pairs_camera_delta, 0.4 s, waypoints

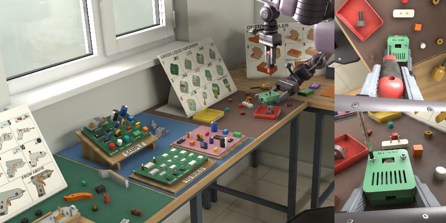R 485 -60 2099, -78 60 -17, -42 -30 86, 66. L 454 -225 1999, 10 93 36, -34 -31 89, 32. Base. Camera 1478, -6 -93 -36

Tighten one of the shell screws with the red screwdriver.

R: position x=+0 y=+0 z=+0 rotation rx=-0.1 ry=+0.0 rz=-0.1 grip=-10 | L: position x=-2 y=+1 z=-1 rotation rx=-0.7 ry=-0.7 rz=+1.9 grip=-10 | base forward=+0 left=+0 turn_left=+0.0
